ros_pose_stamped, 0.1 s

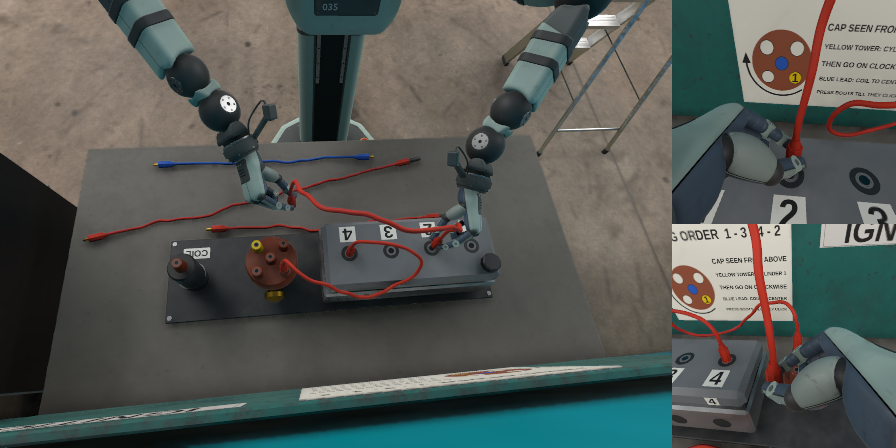R 560 -145 197, 21 75 -63, 96 -27 -1, 4, tips 13 28 104, 13 50 106, 6 38 52, -9 36 47. L 647 142 166, 34 -69 -64, -90 -44 -1, 3, tips 13 -29 105, 14 -51 106, 5 -38 53, -8 -36 47. Base. Camera 863 -131 829, -37 10 -92, 9 99 7
right_pose: {position: {x: 0.5603, y: -0.1453, z: 0.1969}, orientation: {x: -0.721, y: -0.543, z: -0.341, w: 0.262}}
right_gripper: {position: 0.0036}
right_thumb: {thumb_x: 0.0127, thumb_y: 0.0281, thumb_z: 0.1043}
right_index: {index_x: 0.0130, index_y: 0.0504, index_z: 0.1059}
right_middle: {middle_x: 0.0058, middle_y: 0.0383, middle_z: 0.0523}
right_ring: {ring_x: -0.0086, ring_y: 0.0361, ring_z: 0.0466}
left_pose: {position: {x: 0.6469, y: 0.1422, z: 0.1659}, orientation: {x: 0.767, y: -0.484, z: 0.360, w: 0.220}}
left_gripper: {position: 0.0026}
left_thumb: {thumb_x: 0.0135, thumb_y: -0.0294, thumb_z: 0.1045}
left_index: {index_x: 0.0140, index_y: -0.0514, index_z: 0.1058}
left_middle: {middle_x: 0.0054, middle_y: -0.0377, middle_z: 0.0525}
left_ring: {ring_x: -0.0083, ring_y: -0.0365, ring_z: 0.0470}
base: {forward: 0.0000, left: 0.0000, turn_left: 0.000}

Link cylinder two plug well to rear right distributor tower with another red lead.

right_pose: {position: {x: 0.5608, y: -0.1452, z: 0.1967}, orientation: {x: -0.721, y: -0.543, z: -0.341, w: 0.262}}
right_gripper: {position: 0.0000}
right_thumb: {thumb_x: 0.0135, thumb_y: 0.0447, thumb_z: 0.0982}
right_index: {index_x: 0.0161, index_y: 0.0329, index_z: 0.0989}
right_middle: {middle_x: 0.0058, middle_y: 0.0384, middle_z: 0.0523}
right_ring: {ring_x: -0.0086, ring_y: 0.0356, ring_z: 0.0472}
left_pose: {position: {x: 0.6445, y: 0.1421, z: 0.1492}, orientation: {x: 0.769, y: -0.484, z: 0.355, w: 0.221}}
left_gripper: {position: 0.0000}
left_thumb: {thumb_x: 0.0145, thumb_y: -0.0544, thumb_z: 0.0935}
left_index: {index_x: 0.0180, index_y: -0.0264, index_z: 0.0938}
left_middle: {middle_x: 0.0054, middle_y: -0.0378, middle_z: 0.0525}
base: {forward: 0.0002, left: -0.0003, turn_left: 0.000}
